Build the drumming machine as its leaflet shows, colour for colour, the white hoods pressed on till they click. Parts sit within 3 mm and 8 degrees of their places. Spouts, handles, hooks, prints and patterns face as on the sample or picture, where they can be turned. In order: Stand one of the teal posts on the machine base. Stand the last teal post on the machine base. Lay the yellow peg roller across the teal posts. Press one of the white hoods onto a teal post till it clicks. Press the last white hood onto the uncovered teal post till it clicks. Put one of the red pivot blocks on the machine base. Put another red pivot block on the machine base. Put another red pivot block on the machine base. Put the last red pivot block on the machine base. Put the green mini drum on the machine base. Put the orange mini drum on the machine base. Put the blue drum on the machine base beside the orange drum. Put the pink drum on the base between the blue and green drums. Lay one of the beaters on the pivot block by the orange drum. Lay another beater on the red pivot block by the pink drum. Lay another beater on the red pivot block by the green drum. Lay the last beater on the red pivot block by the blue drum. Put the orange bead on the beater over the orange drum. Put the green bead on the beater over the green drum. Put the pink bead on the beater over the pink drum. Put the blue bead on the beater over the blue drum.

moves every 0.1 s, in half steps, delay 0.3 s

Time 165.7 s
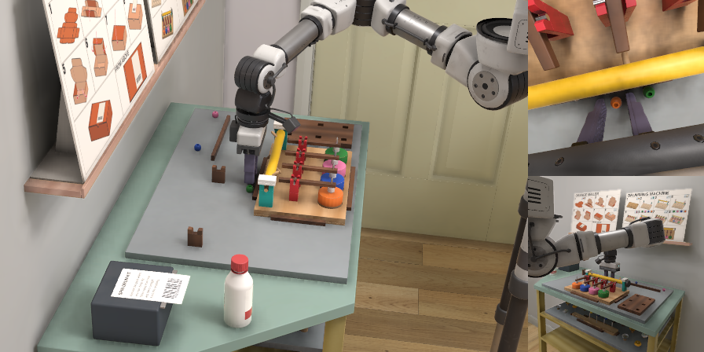C530 R503734649500600501486501401030e560656716

R500500500500500500495
hold
hold
R500500500500500500495
R500500500500500500495
R500500500500500500495
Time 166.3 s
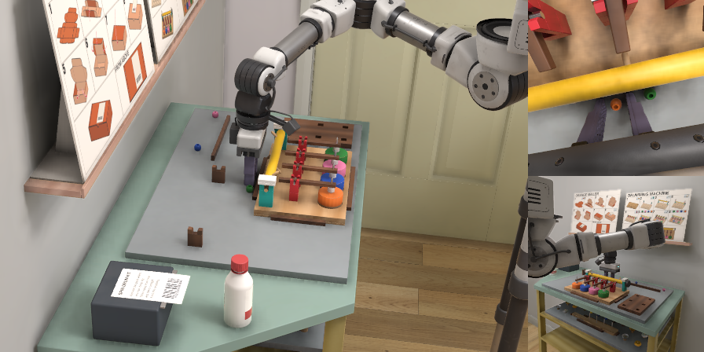C530 R503735649500600501486501401027e560658716

R500500500500500500495
R500500500500500500495
hold
R500500500500500500495
R500488500
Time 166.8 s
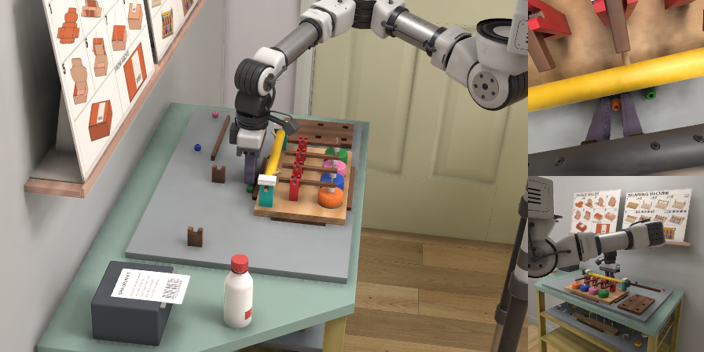C530 R503735649500600501486501401015e560658716

R500468500
R505438497
R513412492
R532406479
R556418464
R577440452
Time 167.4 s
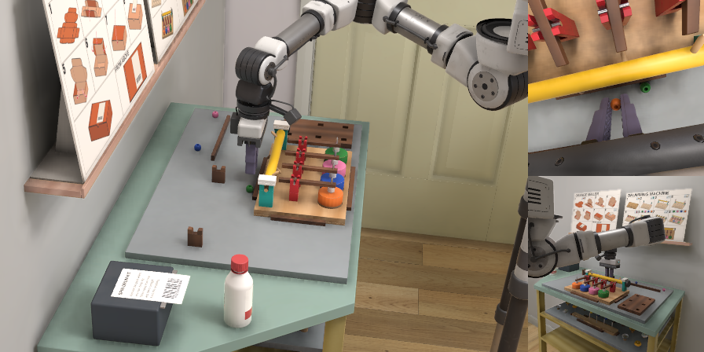C530 R503726648500600501486501401015e561655716

R590462445e508488503
R595482441e497512503
R598494440e491510495
R596502439
R593510442
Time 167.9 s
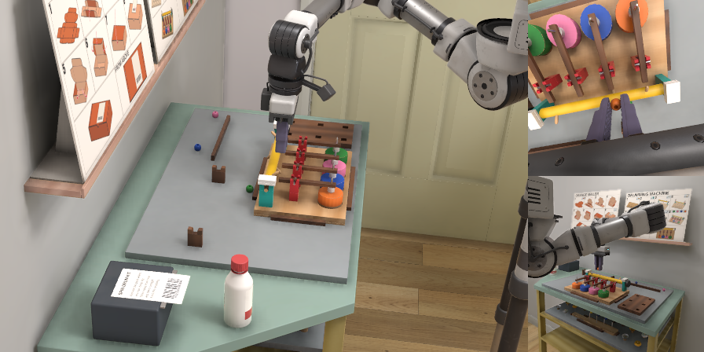C530 R520710638499600501486501401015e565644716

R574518453
R545526471
R520524485
hold
hold
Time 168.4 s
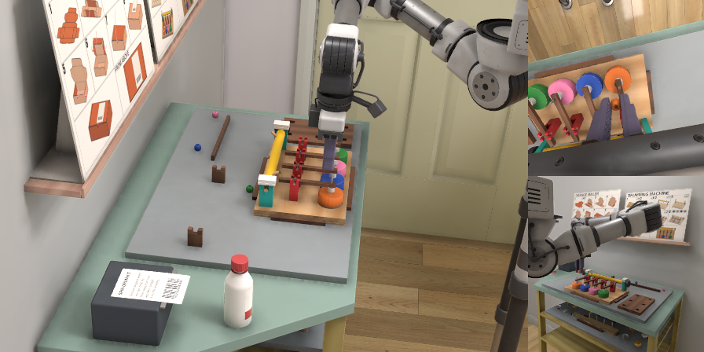C530 R542712625500600501486501401015e563644713

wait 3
R500502500
R501506498
R501510498
R498512499
R498512499
